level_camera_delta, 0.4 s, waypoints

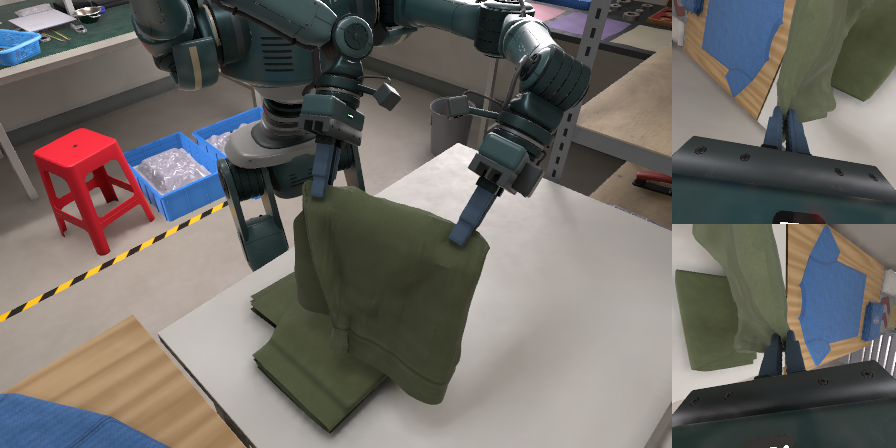R -37 413 582, -20 79 -59, -39 -61 -69, 7. L 139 415 478, -50 77 -40, 41 61 68, 7. Base. Camera 1525, -3 63 77, 100 4 0

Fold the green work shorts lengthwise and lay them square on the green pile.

R499500501501500500499 L500500500500499499499 B496483386
